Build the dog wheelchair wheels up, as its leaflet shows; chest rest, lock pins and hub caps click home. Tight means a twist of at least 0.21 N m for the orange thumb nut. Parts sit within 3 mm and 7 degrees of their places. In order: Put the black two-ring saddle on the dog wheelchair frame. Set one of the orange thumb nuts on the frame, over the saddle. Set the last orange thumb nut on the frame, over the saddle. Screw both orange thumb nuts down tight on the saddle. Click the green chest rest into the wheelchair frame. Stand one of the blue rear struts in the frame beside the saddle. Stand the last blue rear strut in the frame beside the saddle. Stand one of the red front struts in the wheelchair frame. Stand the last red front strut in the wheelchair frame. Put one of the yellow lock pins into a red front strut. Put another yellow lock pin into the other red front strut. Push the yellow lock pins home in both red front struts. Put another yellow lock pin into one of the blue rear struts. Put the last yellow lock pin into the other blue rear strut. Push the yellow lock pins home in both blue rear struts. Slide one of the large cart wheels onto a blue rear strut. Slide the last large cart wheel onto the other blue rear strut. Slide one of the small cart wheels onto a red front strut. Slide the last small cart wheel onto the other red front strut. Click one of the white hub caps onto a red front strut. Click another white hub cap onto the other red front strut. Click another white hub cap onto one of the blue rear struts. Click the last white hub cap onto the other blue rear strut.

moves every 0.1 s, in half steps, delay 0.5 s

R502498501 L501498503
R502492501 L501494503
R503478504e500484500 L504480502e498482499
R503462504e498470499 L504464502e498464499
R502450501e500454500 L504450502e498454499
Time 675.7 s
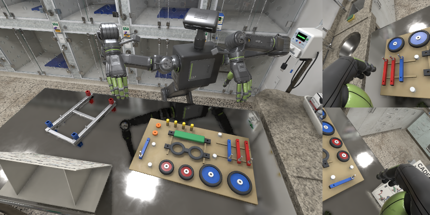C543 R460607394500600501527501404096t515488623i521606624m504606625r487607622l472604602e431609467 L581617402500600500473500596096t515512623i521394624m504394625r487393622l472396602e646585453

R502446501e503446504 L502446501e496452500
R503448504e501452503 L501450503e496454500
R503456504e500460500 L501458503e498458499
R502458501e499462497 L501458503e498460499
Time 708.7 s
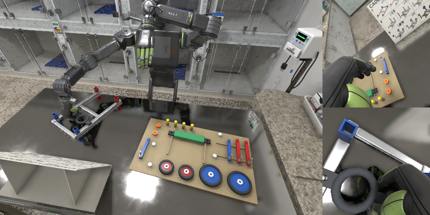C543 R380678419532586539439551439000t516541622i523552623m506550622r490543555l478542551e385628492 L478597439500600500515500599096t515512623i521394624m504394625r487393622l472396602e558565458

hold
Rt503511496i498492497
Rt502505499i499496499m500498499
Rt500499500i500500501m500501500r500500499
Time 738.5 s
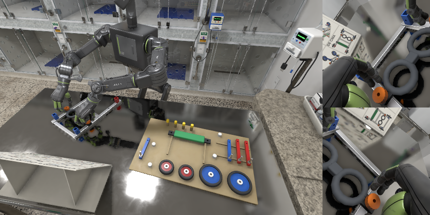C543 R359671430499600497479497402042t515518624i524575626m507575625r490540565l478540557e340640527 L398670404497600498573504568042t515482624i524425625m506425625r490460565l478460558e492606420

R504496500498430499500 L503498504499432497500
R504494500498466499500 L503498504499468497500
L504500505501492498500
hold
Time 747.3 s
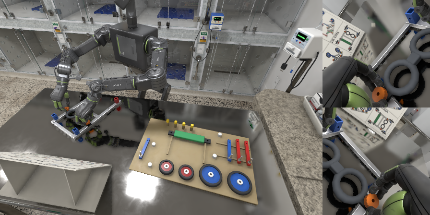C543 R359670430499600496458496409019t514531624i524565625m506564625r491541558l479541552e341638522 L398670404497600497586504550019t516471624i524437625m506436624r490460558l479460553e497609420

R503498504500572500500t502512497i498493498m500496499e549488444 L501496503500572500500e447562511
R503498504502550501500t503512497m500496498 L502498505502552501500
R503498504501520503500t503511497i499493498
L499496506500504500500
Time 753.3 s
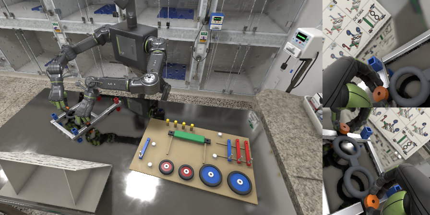C543 R359670430499600495491495401020t515530624i524564625m506565624r490540561l479540555e336633528 L397670403498600496564504577020t516471624i524435625m506437625r490460561l479460555e492619421

R504498502503570499500 L500496500499570502500r499499499l500499499
R504498502502572501500 L499496502502572501500
R504498502502572501500t502513496i498493498m500493497r500502499l500501499 L499496502502572501500e451536509
R502498501500560500500t503515496 L500496504501562503500t499486496r500498499
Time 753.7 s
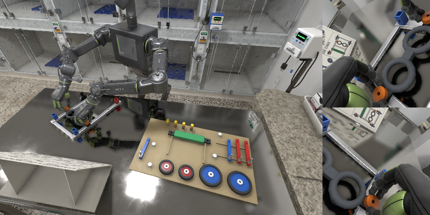C543 R359670430497600496442495419019t514530624i524564625m506565625r490541558l479540553e342636519 L397670403497600498594504534019t516470624i523435625m506437625r490460558l479460553e498616420

R501498503500532500500e523492473 L501496507499534502500
Lt499490497i499505498m500505498
Rt503513496 Lt499491498i499505499m500504499
Rt502510497i499495499m500495498
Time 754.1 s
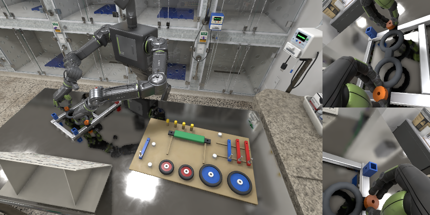C543 R359670429495600498409495459019t514530624i524564625m506565625r490542556l478541552e352638507 L397670402496600500598504482019t516470624i523435625m506437625r490459557l478459551e492622421

Li500504499
L499496502
L498496504
hold
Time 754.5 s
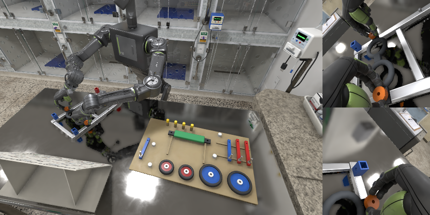C543 R359670429495600499402495480020t515530624i523564625m506565625r490543556l478542551e354637504 L397670403495600501592505462020t515471624i523435625m506437625r490457556l478459551e489623422

hold
R501498503500496500500t501508498m500496499 L498494504500498500500
R501498503500488500500t501504499i500498499m500498499 L498494504500492500500t500496499i500501499m500502499
R501498503501464498500t500499500i500501500m500501500 L499494502501466498500t500501500i500499500m500499500
R500498504501438498500t500497500i500503500m500503500 L499494502501438498500t500503500i500497500m500497500
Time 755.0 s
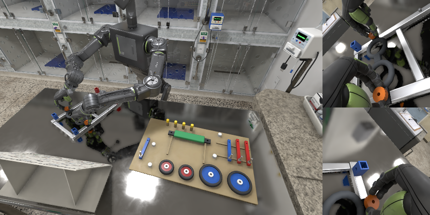C543 R359670429495600499402495479020t515530624i523564625m506565625r490543556l478542551e354637504 L397670403495600501592505462020t514472624i524436625m506437625r490457556l478459551e489623422

R499496506501426498500t500495500i500505500m500505500 L499494502500426500500t501504500i500495501m500495500
R499496506498424499500t499494500i500505500m500505500r500498504l501498502 L498496504500424500500t501505500i500495501m500493500r500501504l500501502e523496498
R498498504498426499500t500496500m500503500r500499503l501497503 L501500503500424500500t501503500l501502505
R496500503498426499500i500502500r500498506l500499505e463486551 L501500503500424500500i500498500r500503504
R497498501498422499500r500499505l500500504 L502498501500420500500t501500500r500501505
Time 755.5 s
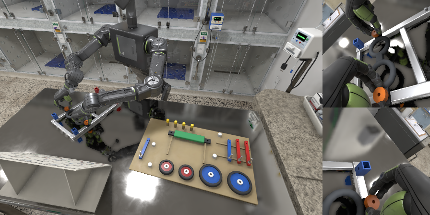C543 R359670429496600499408496460022t515528624i523565625m506566625r490543556l478542551e349637510 L397670402496600501598504479022t514473625i524435624m506436625r490457556l478459551e494621421

R497496501498416499500r500500504l500500502 L500498500498414499500r500501505l500500502
R497496501498414499500r500500502l500500502e477474528 L500498500498412499500r500500504
R497496501498416499500r500500502 L501498503500414500500l500500502
R497496501498418499500l501500502 L503498504500416500500r500500501
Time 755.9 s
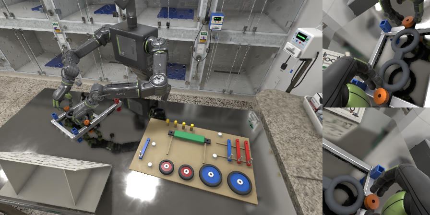C543 R359670430498600497450496413034t515523624i523571625m506571625r490541560l478539554e340635522 L397670403497600499591504542034t514478625i524430625m506429625r490459560l479461555e497620421

R498496499498420499500r500500502 L503500504499416497500l500500502
R500496500498418499500r500499501 L501500503499416497500
R503498499500418500500l500500501 L503500504501418498500e417506527
R504496500498444499500 L504500505501444498500
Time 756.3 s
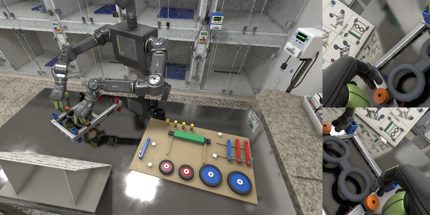C543 R359670430500600496504496400034t515522624i523571625m506571625r490541564l478539557e335631528 L397669403497600497554504584034t515478624i524429625m506429625r490460565l478461557e488622422

R504496500498478499500 L504498502501476498500
hold
hold
hold
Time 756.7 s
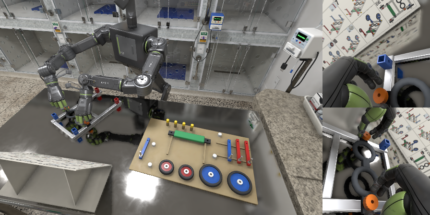C543 R358670430503600497561496421034t515522624i523571625m506571625r490540566l479539559e338630521 L396669403500600495494505600034t515478624i524429625m506429625r490460566l478461559e471624426

hold
hold
L504500500
hold
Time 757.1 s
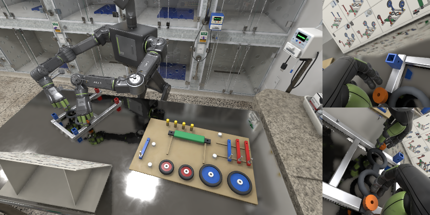C543 R359670429504600497574495433034t515522624i523571625m506571625r490540566l479539560e339630519 L397669403501600496476504597034t515478624i524429625m506429625r490460566l478461560e468624427

hold
hold
R501496503t500502500i500497500m500497500 L503498499500502500500t500496500i500503500m500503500
R501498503501502503500t500504500i500496500m500491500 Lt500494500i500505500m500505500
R503498504i500496500m500496500 L502498501498502499500
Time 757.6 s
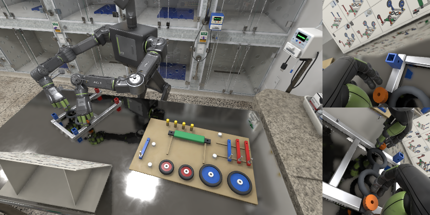C543 R359670429504600497574495433034t515522624i523571625m506571625r490540566l479539560e339630519 L397670403501600496477504597034t515478624i524429625m506429625r490460566l478461560e468624427

R503498504500502500500t500503500i500496500m500496500 Lt500495500i500505500m500505500
Rt500503500i500496500m500497500 L504498502499504502500t500499500i500501500m501500500
R502498501500504500500t500503500i500496500 Lt500494498i500501499m500501499r500500499l501500499
Rt500503500i500501500m500501500 L503498499500502500500t501488497i499504499m500504498r500500497l501500497
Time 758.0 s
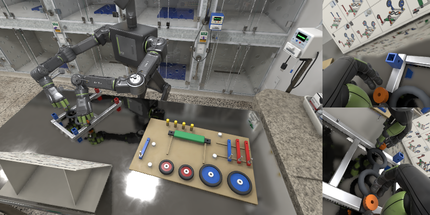C543 R358670429503600497573496432029t515524624i523569625m506568625r490540566l479539560e339629519 L397670402501600496477504597028t515475625i524432625m506432625r490460566l478461560e468624427

R501498503500508500500t500502500i500499500m500499500 L503498499500508500500t501483495i499507498m500507497
R501498503500538500500t501508498i499495498m500495498r500501498l500500498 L503498499500538500500m500506498r500500497l501500497
R503498504499568502500t501514496i499491498m500492497r500500497l501500497 L503498499500568500500t501484495i499508498m500507498r500500497e565490477
R504498505499582502500t502515496i499491498m500492497r500500497e483504538 L504496500500582500500l500500498
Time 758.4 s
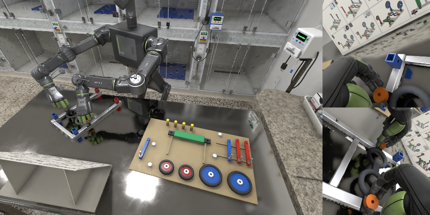C543 R359670430503600497572496431022t515527624i524565626m506564625r490540566l479539560e339630520 L397670403501600495480505598023t515473625i524435625m506434625r490460566l478461559e469624427

R505498503500584500500t502515496i499490498m500491497r500500497l501501497 L504496500502586501500r500500497l500500498
R504498502500586500500r500500497 L503498499502586501500t499484496l500499498
R504498502500586500500r500500497l500500498 L502498501500588500500r500499497l500499498
R504498502500584500500t503514496i498491497r500500497l500500498 L502498501499586502500e555488494
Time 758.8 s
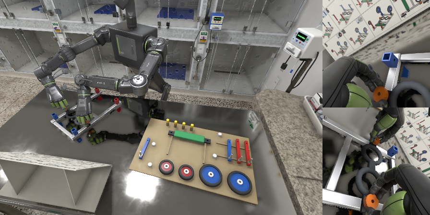C543 R358670430501600496544496410019t514530624i524565625m506564625r490540564l479539557e336630525 L397670402500600495515505599019t517471624i524436625m506436624r490460561l479461555e476623424

R504500502500582500500 L502498501501582503500t499484495l500499498
R504500502500578500500i498492497m499493497r500501497l500501498 L502498501502578501500r500499499e520482497
R504500502500574500500 L502498501502576501500
R504500502502574501500 L501496503501574503500
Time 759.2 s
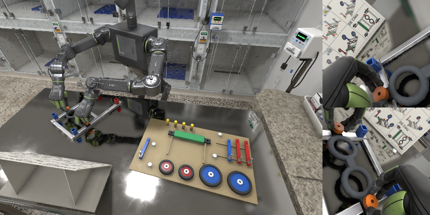C543 R359670430499600496481496402018t514530624i524564626m506563625r490540560l479540554e335631528 L397670402498600496572504569019t516470624i524436625m506436625r490460558l479460553e492622421

R504500500502574501500t503515495r499501499l500501499 L501496503501574503500t500485495r499499499l500499500
R504500500502574501500 L501498503502576501500
R504500502503574499500 L498496504502574501500
R503500504503550499500i499491498r500502499 L497496505499552502500
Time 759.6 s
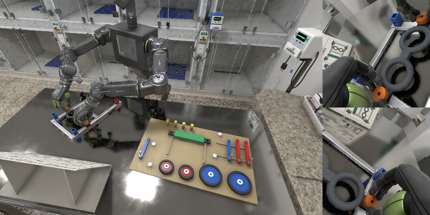C543 R359670430497600496430495429018t514530624i523564625m506563625r490541557l479541552e341634519 L397670402497600499598504518019t516470624i524435625m506436625r490459557l478459551e497618420

R503498504502520501500 L499496506499522502500
hold
R503500504500500500500
hold
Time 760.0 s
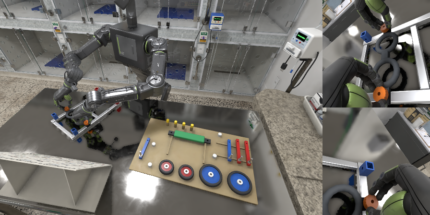C543 R359669430496600498405495471018t514530624i523564625m506562625r490542556l478542551e352636506 L397670402496600502595504470019t516470624i524436625m506436625r490458556l478458551e490622421

Rt503513497i499492498m500494498 Lt500486496i499506498m500505498r500499500
R501500503501498498500t501505499i499497499m500497499 L499496502500498500500t500494498i500502499m500502499
R501500503501494498500t500499500i500501500m500501500 L499496502500494500500t500501500i500499500m500499500r500501500
R501500503500472500500t500497500i500503500m500503500 L499496502498470499500t500503500i500497500m500497500r500501500
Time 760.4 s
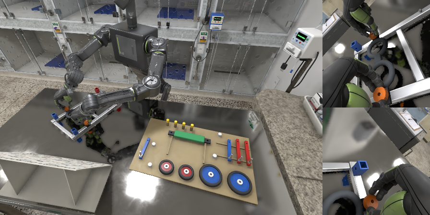C543 R359669430495600499402495479018t514531624i524565626m506563625r490543556l478542551e354636504 L397670402496600502592505461019t516471624i524436625m506436625r490458556l478458551e488623422

R501502503498444499500t500496500i500504500m500505500e459496542 L499496502498442499500t500504500i500495500m500495500
R499504502499430497500t500493500i500506499m500507500r500498504l501498502 L499496502498430499500t500505500i500494500m500494500r500500503l501502502
R498500504498428499500t501495500i500504499m501507500r500499503l501498503 L498498504498428499500r500501504l500501503
R498498504498430499500i500502500m501504500r500498506l500498506 L499498502500428500500t500502500r500503504l500502505
R496496503498430499500m501500500r500499505 L501498503500430500500r500501505l500501503
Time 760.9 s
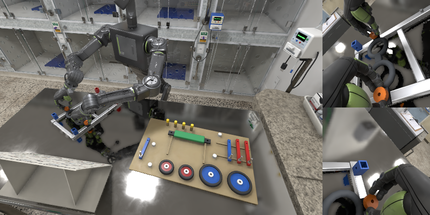C543 R359669430495600499403495475021t514529624i524566626m505564625r490543556l478542551e352636506 L397670402496600502594505466023t516473624i524435625m506435625r490458556l478458551e490622421

R497496501498426499500i500499500m500499500r500500504e467484548 L502500501500426500500r500500504
R499496502498420499500r500500502l501500502 L501498503499418502500r500499503l501500502
R497496501498416499500r500500502e473472536 L501496503499414502500r500500502
R497496501498416499500 L501498503500414500500r500500502
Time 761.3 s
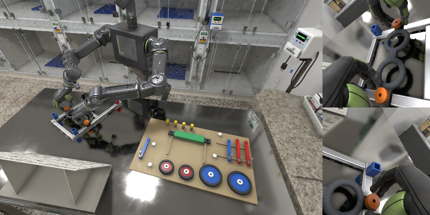C543 R359671430497600497429496430034t515523624i524572625m506572625r490542559l479540554e342635518 L396670402497600498598504517034t515478624i524429625m506429625r490459560l478459554e497618420

R496494500498420499500l500500501 L499498502498418499500l500500502
R496496500498422499500r500499501 L501498503498418499500
R498496499498420499500 L502498501500418500500
R501496498498418499500 L504500502501418498500l500501501e418506524
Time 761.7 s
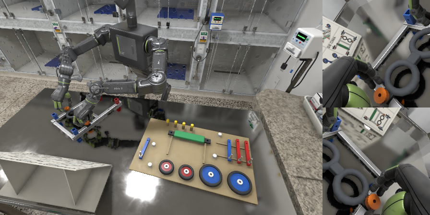C543 R359671430499600496480496402034t515522624i524571625m506572625r490541564l479539558e335631528 L397670402497600497573504568034t515478624i524429625m506429625r490460564l478460557e492618421

R504496500498426499500 L504500505501426498500
R504496502497456501500 L503498504501456498500
R504496502 L503500504501484498500l501500500
R504498502500498500500
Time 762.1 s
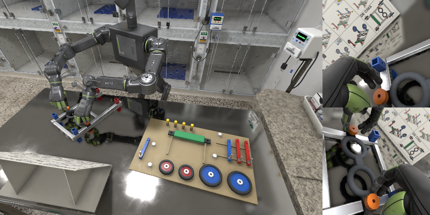C543 R358671430503600497546496412034t515522624i524571625m506572625r490540566l479539560e335629526 L396669402499600495511505599034t515478624i524429625m506429625r490460566l478460559e478621423

R504498502
hold
Rt500506500i500496500m500496500 Lt500495500i500504500m500504500
R502498501501502503500t500509500 L504498500502502501500
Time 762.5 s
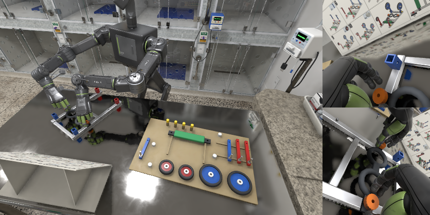C543 R358670429504600496574495433034t515522624i524571625m506572625r490540566l479539560e339629520 L396670402501600495476505597034t515478624i524429625m506429625r490460566l478461560e468622427

Rt500503500i500496500m500495500 L506500501t500495500i500504500m500504500
R504496502501502503500t500497500i500496500m500495500 L506500501500502500500t500496500i500504500m500504500
Rt500497500i500496500m500495500 L504498500500502500500t499496500i500504500m500504500
R502498501500504500500t500501500i500501500m500501500 L503498499500504500500t499500500i500502500m500501500
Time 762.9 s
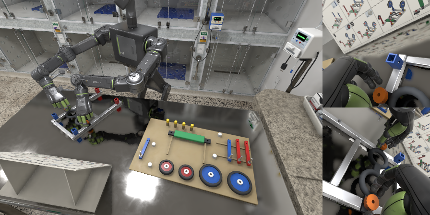C543 R359670430504600497574495433034t515523624i524571625m506571625r490540566l479539560e339629519 L397670402501600495476505597034t515478624i524429625m506429625r490460566l479461560e467622427

R502498501t501508499i499498500m500498499r500500499l500500499 Lt500494498i499501499m500501499r500500499l500500499
R502498501500502500500t501515497i499495499m500495498r500500497l501500497 L504498502500502500500t501487496i499504499m500504498r500500497l500500497
R504498502500510500500t501516496i499493498m500493497 L504498502500510500500t501482495i499506498m500506498l501500497
R504498502499542502500i499493497r500500497l501501497 L503498499500542500500t500485496r500500497
